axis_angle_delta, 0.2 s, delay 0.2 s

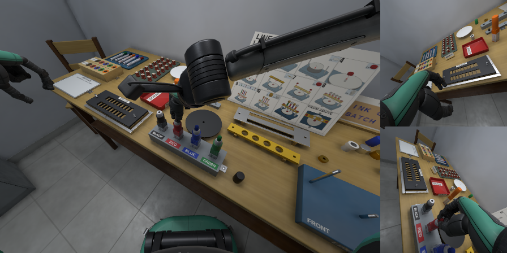R 426 26 151, 1 10 -99, 98 22 4, 0, tips 15 41 124, 25 57 127, 5 52 124, -10 43 56, -22 42 51. L 486 425 205, 0 -1 -100, -98 19 0, 47, tips 15 -15 124, 23 -77 125, 6 -78 125, -10 -40 66, -21 -39 59. Base. Camera 167 -2 428, 63 -2 -78, -3 -100 1

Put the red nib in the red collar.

right position: 0.0 0.0 0.0; gripper: 2.6; thumb: 0.0 -1.5 0.0; index: 0.0 1.2 -0.1; middle: 0.1 1.7 0.1; ring: 0.0 -0.2 0.6; little: 0.1 -0.2 0.4
left position: 0.0 0.0 0.0; gripper: 4.7; thumb: 0.0 0.0 0.0; index: 0.0 0.0 0.0; middle: 0.0 0.0 0.0; ring: 0.0 0.0 0.0; little: 0.0 0.0 0.0
base: 0.0 0.0 0.0
